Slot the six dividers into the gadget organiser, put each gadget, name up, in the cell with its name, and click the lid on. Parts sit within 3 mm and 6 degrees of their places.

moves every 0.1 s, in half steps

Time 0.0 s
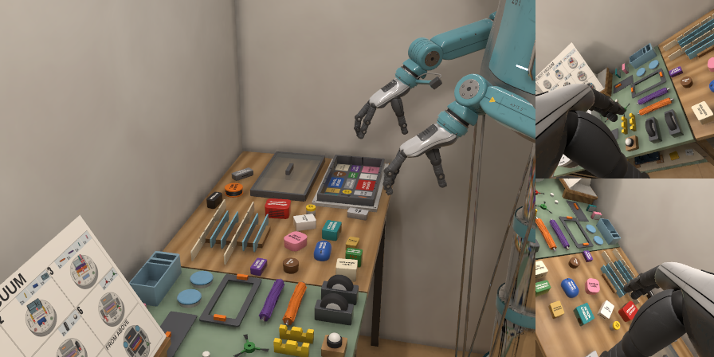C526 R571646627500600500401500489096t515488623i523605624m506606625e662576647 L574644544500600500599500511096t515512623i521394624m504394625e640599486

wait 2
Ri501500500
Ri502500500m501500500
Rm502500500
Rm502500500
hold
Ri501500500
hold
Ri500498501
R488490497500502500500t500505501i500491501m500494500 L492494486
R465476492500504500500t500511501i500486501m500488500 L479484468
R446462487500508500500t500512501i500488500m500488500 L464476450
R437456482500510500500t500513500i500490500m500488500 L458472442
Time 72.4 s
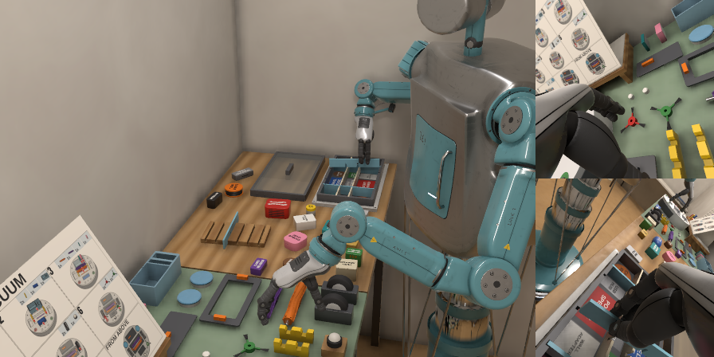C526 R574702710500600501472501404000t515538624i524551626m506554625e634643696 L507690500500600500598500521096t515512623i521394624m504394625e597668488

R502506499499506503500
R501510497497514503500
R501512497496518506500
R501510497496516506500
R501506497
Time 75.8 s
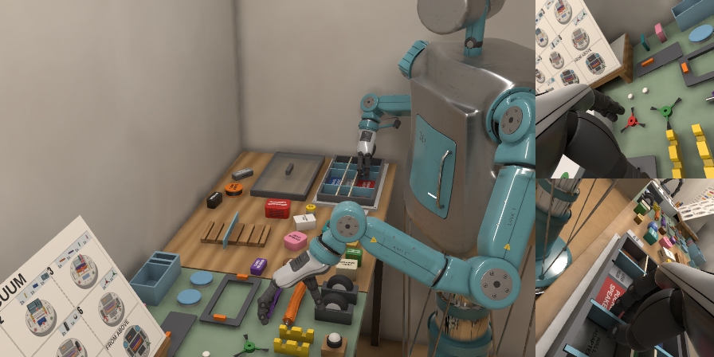C526 R574714709496600499460497408010t515533624i525557626m506559625e634649691 L507690500500600500598500521096t515512623i521394624m504394625e597668488

Rt501493500i499511500
Ri499504499m500505500
hold
Rt500499500
hold
hold
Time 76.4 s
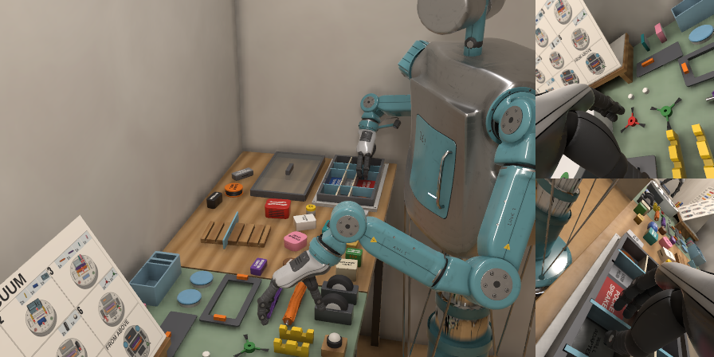C526 R574714709496600499460497408027t515525624i524568626m506568625e634649691 L507690500500600500598500521096t515512623i521394624m504394625e597668488

R497486499
R494460496500504500500
R479444483500512500500
R459448464499520498500
R439462447499524498500
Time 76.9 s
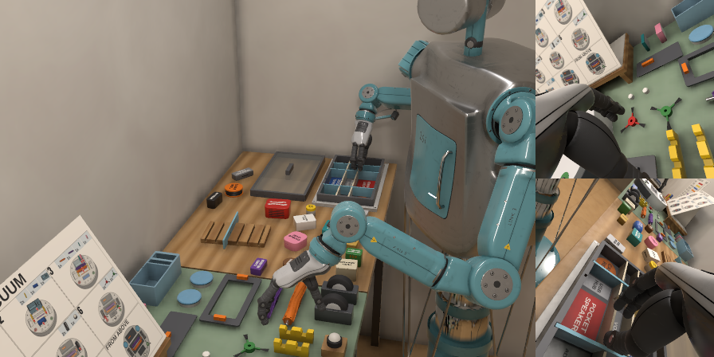C526 R568703704497600499451498413028t515525624i524568626m506568625e637648690 L507690500500600500598500521096t515512623i521394624m504394625e597668488

R423478436498528501500
R418490430498532501500
R414496427498532501500
R414500427498532501500
R412500428498532501500
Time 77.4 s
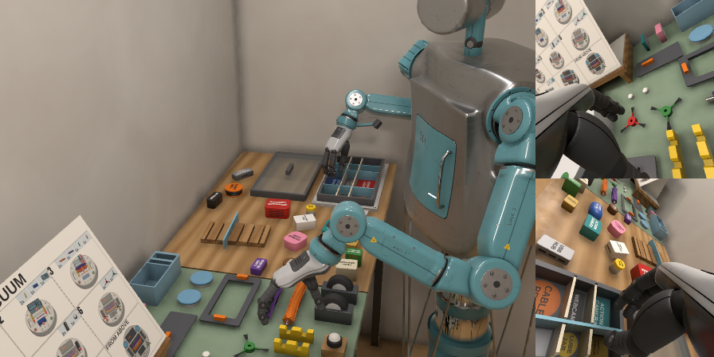C526 R546701685497600500429497430028t515525624i524568626m506568625e631655687 L507690500500600500598500521096t515512623i521394624m504394625e597668488

R412500428499532503500
R413500425499532503500
R414500427496532502500
R414498427496532502500e433552462
R414500427498532501500e426554452
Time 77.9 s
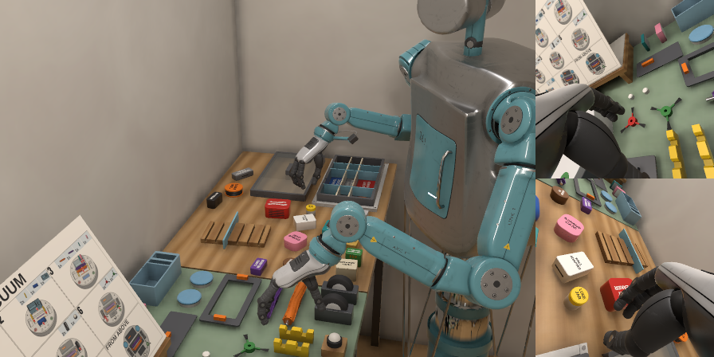C526 R523701666496600499411496454028t515525624i524568626m506568625e617667682 L507690500500600500598500521096t515512623i521394624m504394625e597668488

R414500427498532501500e422550443
R414500427499532503500e419546438
R414500427501532502500e417540428
R414500427500532500500
R414498427499532503500
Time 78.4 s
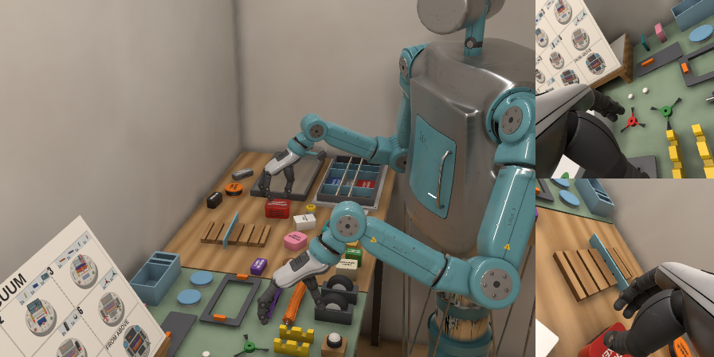C526 R502701649496600500402496479028t515525624i524568626m506568625e594678665 L507690500500600500598500521096t515512623i521394624m504394625e597668488

R414500427499532503500e420510429
R414500427501532502500e416496455
R415500429501530502500e411484474
R418502430499530503500e412478470
R425504435499528503500e419474466
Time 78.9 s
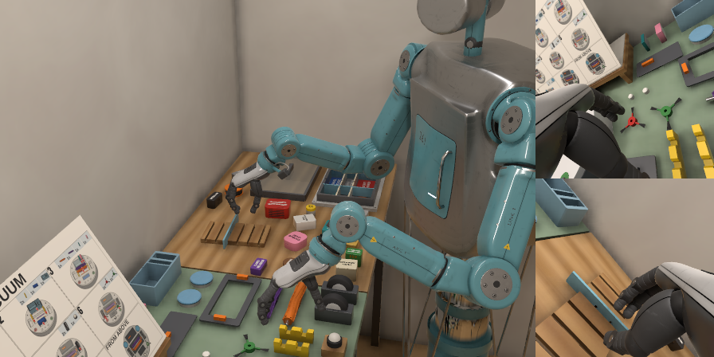C526 R477701627494600501401494510028t515525624i524568626m506568625e571676652 L507690500500600500598500521096t515512623i521394624m504394625e597668488

R435506444498524501500e429472473
R451512459500518500500e443474486
R466524474e462480499
R483526486e481488506
R494514496498500501500e496496506
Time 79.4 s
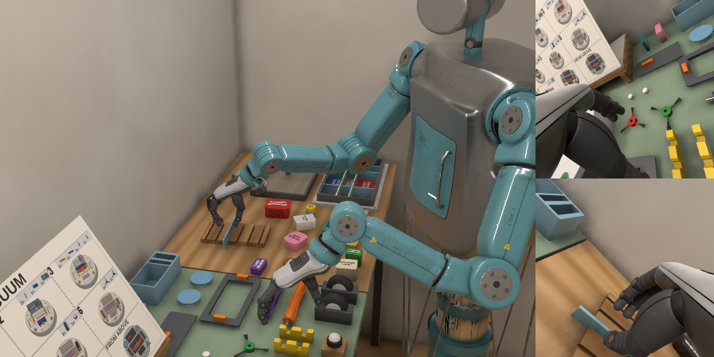C526 R467705619494600502402494520028t515525624i524568626m506568625e557670648 L507690500500600500598500521096t515512623i521394624m504394625e597668488

Re502500504
hold
hold
R500512500t500505500i500494500m500496500
R502524499500498500500
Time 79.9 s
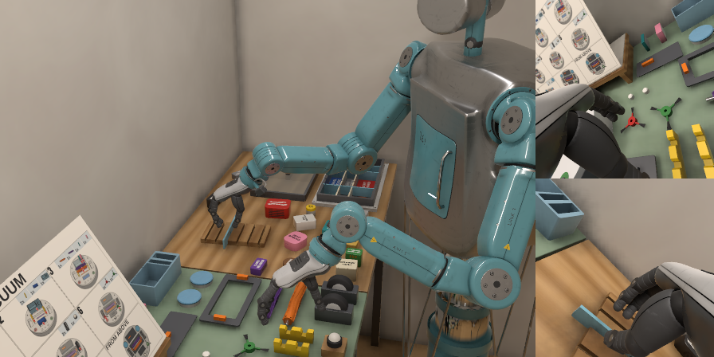C526 R467707619494600501402494520023t515527624i524565626m506566625e558670648 L507690500500600500598500521096t515512623i521394624m504394625e597668488

R502530499t500505500i500494500m500496500
R502528499t500504500i500494500m500496500
R503526501t500504500i500494500m500496500
R500522500t500504500i500494500m500496500
R500514500t500504500i500493499m500495500
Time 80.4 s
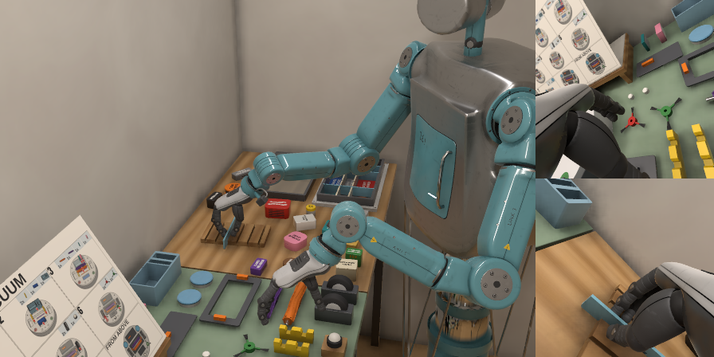C526 R467714619494600501402494520009t516534624i524556626m506560625e559671648 L507690500500600500598500521096t515512623i521394624m504394625e597668488

Rt500505500i500493499m500496500
Rt500505500m500495500
Rt500505500i499500500m500495500
Rt499500500i499501500m500495500
Rt500502499i499499499m500498500
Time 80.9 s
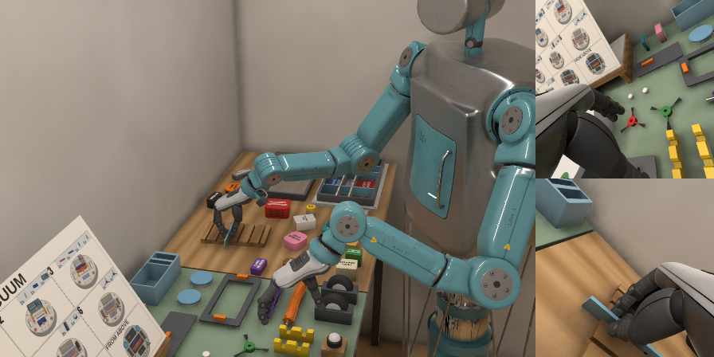C526 R467714619494600501402494520002t515537625i524554626m506554626e559671648 L507690500500600500598500521096t515512623i521394624m504394625e597668488

Rt500506498i499495499m500499499
R500498500t501511497i499494498m500498498
R500484500t501512496i499493498m500497498
R500466500m500496498
R503450501501498502500
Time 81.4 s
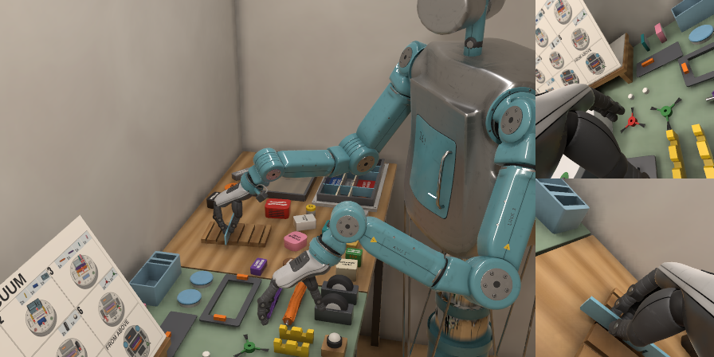C526 R467709619494600501402494519000t515539624i524553626m506554625e559671648 L507690500500600500598500521096t515512623i521394624m504394625e597668488

R510444507500494500500
R534448526500482500500
R560456545500470500500
R577474558500464500500e560502603
R585490562499462498500e570492611
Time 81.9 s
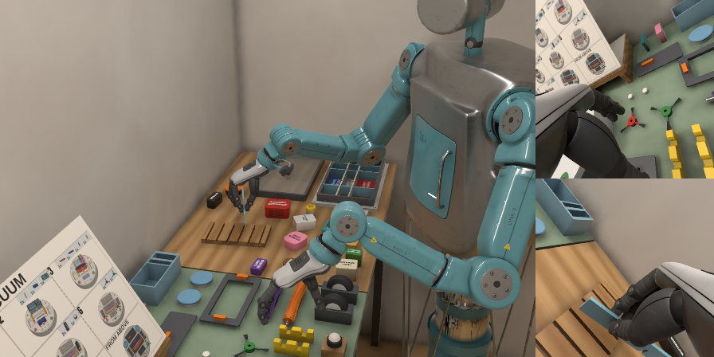C526 R481698629493600500400493497000t515539624i524552626m507554625e567672663 L507690500500600500598500521096t515512623i521394624m504394625e597668488

R590498563501462497500e579482611
R591500564500462500500
R591502564500462500500
R589502565499462498500
R588500563499462498500
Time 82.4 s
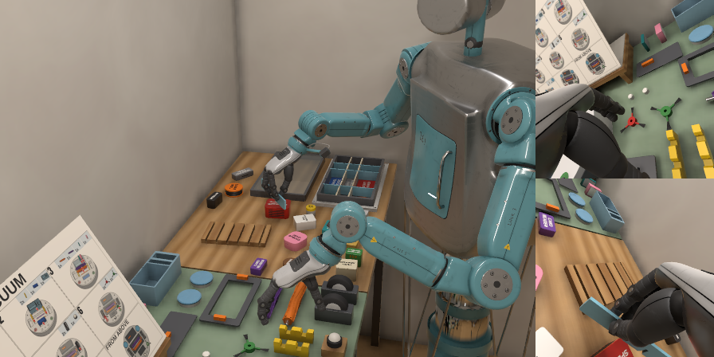C526 R504698645494600498407493464000t515539624i524552626m507554625e589662691 L507690500500600500598500521096t515512623i521394624m504394625e597668488

R588500563499462498500
R591500564499462498500e577404573
R591500564499462498500e578406555
R588502563500462500500
R586502564502462499500e575440515
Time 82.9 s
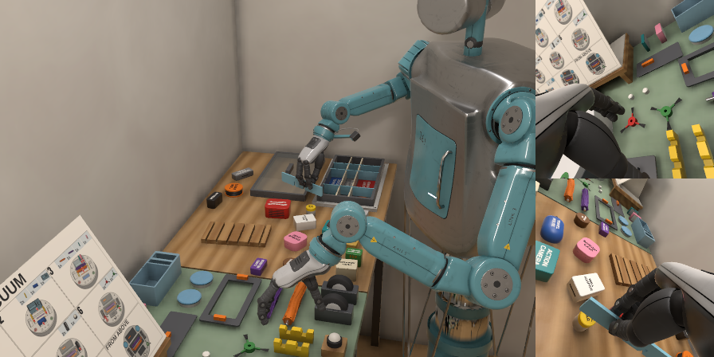C526 R528698662495600496425493434000t515539624i524552626m507554625e609638708 L507690500500600500598500521096t515512623i521394624m504394625e597668488

R585502567502462499500e583486484
R588500568500462500500e588518462
R589500565500462500500e579532451
R589502565501462497500e563536450
R588504563501462497500e547526459
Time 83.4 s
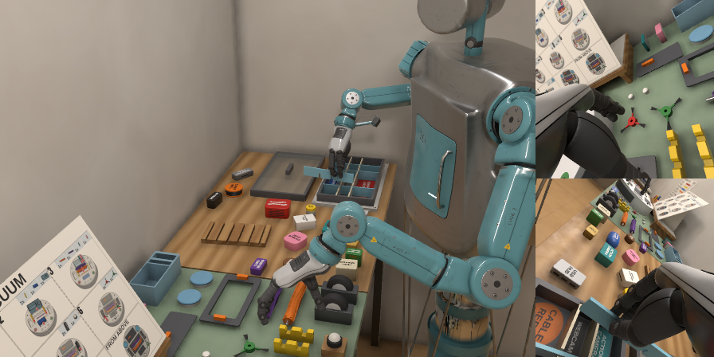C526 R551698678496600495452493412000t515539624i524552626m507554625e630641699 L507690500500600500598500521096t515512623i521394624m504394625e597668488

R587504562501464497500e535518466
R575506554501470497500e524512476
R561510543499476498500e512516479
R543520531499486498500e508516483
R527528521501494497500t502510497m499495497
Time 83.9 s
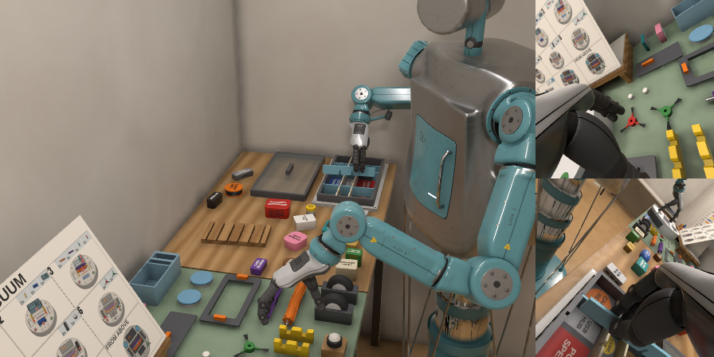C526 R567701690497600494472493404000t515539624i524552626m506554625e636645692 L507690500500600500598500521096t515512623i521394624m504394625e597668488

R513520509
R505508502
hold
hold
R500506500499504498500
R499510498501508497500
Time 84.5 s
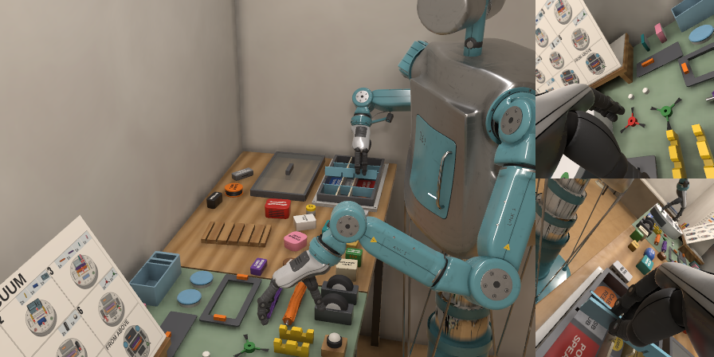C526 R568703690499600494472494404000t515539624i524552626m506554625e636646692 L507690500500600500598500521096t515512623i521394624m504394625e597668488

R499512498501510497500
R499510498499508498500
hold
R500502500500502500500
hold
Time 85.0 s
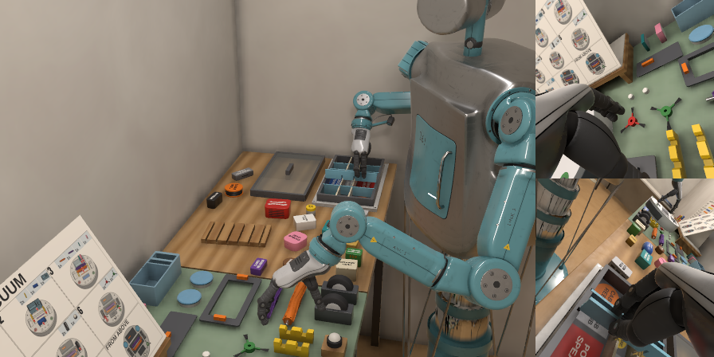C526 R568705690500600494466494406000t515539624i524552626m506554625e637647691 L507690500500600500598500521096t515512623i521394624m504394625e597668488

hold
R500502500
R500504500
R500506500
R500506500
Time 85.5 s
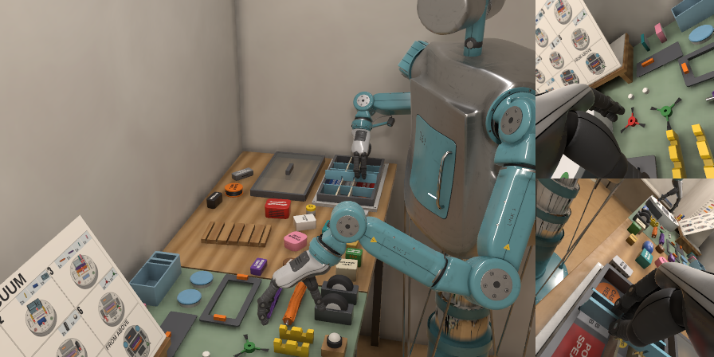C526 R568706690500600494466494406000t515539624i524552626m506554625e637647691 L507690500500600500598500521096t515512623i521394624m504394625e597668488

R500506500
R500504500
R500502500
hold
hold
R500512500
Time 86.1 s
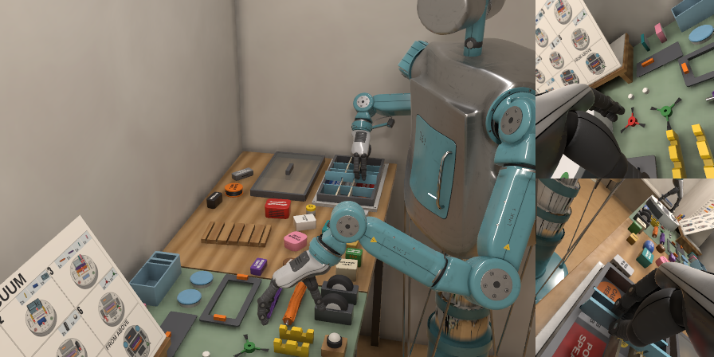C526 R568707690500600494466494406000t515539624i524552626m506554625e637647690 L507690500500600500598500521096t515512623i521394624m504394625e597668488

R500524500
R500528500i498493497m500496498
R499524498
R500520500
R500514500
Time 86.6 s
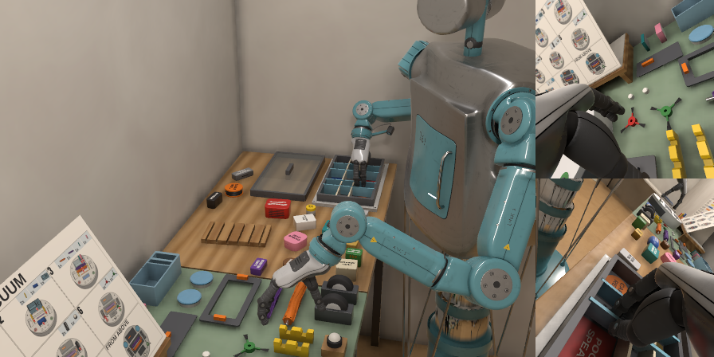C526 R568713690500600494466494406000t516538624i524552625m506554625e635650690 L507690500500600500598500521096t515512623i521394624m504394625e597668488

hold
R500502500
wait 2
Rt501505499i499497499m500498499
Rt499500500i500499500m500499500
Rt500499500i500501500m500501500
Rt500499500i500502500m500502500
Rt500498500i500503500m500503500
Rt500497500i500503500m500503500
Rt500492499i500510499m500508500
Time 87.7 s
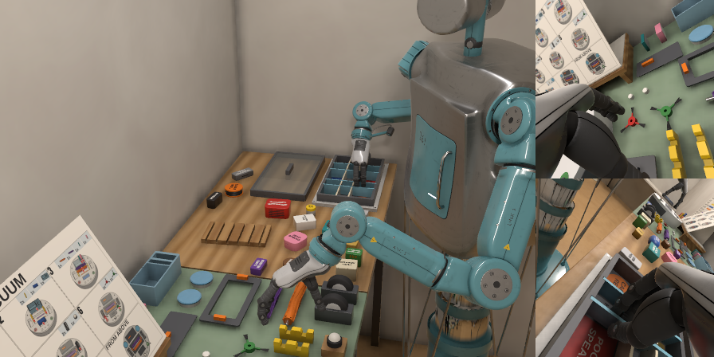C526 R568714690500600494466494406006t515535625i525555626m506557625e635650689 L507690500500600500598500521096t515512623i521394624m504394625e597668488

Rt500488500i500515500m500513501
Rt500488500i499515500m500513501
Rm500512501
Rm500513501
Rm500513501
